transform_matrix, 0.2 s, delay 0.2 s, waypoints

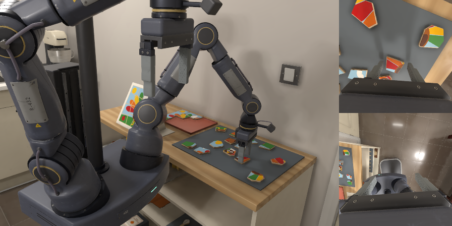R 354 -130 453, 0 0 -100, 0 -100 0, 110. L 362 438 34, 0 0 -100, -3 -100 0, 68. Base. Camera 644 -570 587, -51 79 -35, 84 55 2
right matrix: 1.000 0.000 -0.002 0.354 0.000 -1.000 0.000 -0.130 -0.002 0.000 -1.000 0.453; gripper: 0.110
left matrix: 1.000 -0.029 -0.003 0.362 -0.029 -1.000 0.002 0.438 -0.003 -0.002 -1.000 0.034; gripper: 0.068
base: 0.000 0.000 0.000

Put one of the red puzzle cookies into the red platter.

right matrix: 1.000 0.000 -0.001 0.354 0.000 -1.000 0.000 -0.129 -0.001 0.000 -1.000 0.454
left matrix: 0.999 -0.040 0.002 0.361 -0.040 -0.999 0.001 0.440 0.002 -0.001 -1.000 0.024; gripper: 0.048
base: 0.000 0.000 -0.001
